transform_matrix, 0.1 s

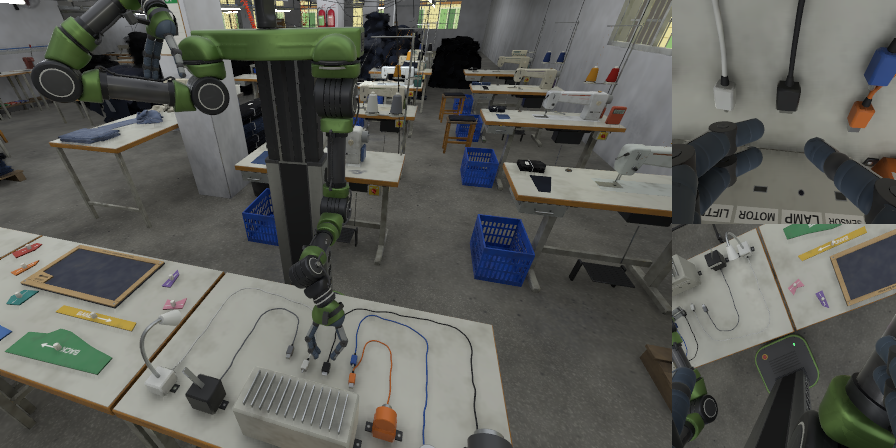R 238 -233 1529, 28 -1 -96, -32 -94 -8, 126, tips 0 -75 146, 12 74 147, -12 74 147. L 573 283 873, 46 0 -89, 1 100 0, 29, tips 0 24 146, 12 -23 147, -12 -23 147. Base. Camera 1058 434 1646, -81 -19 -56, -21 98 -2
right matrix: 0.904 -0.321 0.282 0.238 -0.331 -0.943 -0.012 -0.233 0.270 -0.083 -0.959 1.529; gripper: 0.126; thumb: 0.000 -0.075 0.146; index: 0.012 0.074 0.147; middle: -0.012 0.074 0.147
left matrix: -0.889 0.007 0.458 0.573 0.008 1.000 0.001 0.283 -0.458 0.004 -0.889 0.873; gripper: 0.029; thumb: 0.000 0.024 0.146; index: 0.012 -0.023 0.147; middle: -0.012 -0.023 0.147
base: 0.000 0.000 0.000

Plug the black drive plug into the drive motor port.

right matrix: 0.904 -0.321 0.283 0.239 -0.331 -0.944 -0.013 -0.232 0.271 -0.082 -0.959 1.528
left matrix: -0.961 0.008 0.275 0.575 0.007 1.000 -0.002 0.285 -0.275 0.000 -0.961 0.852; gripper: 0.030; index: 0.012 -0.022 0.146; middle: -0.012 -0.022 0.146
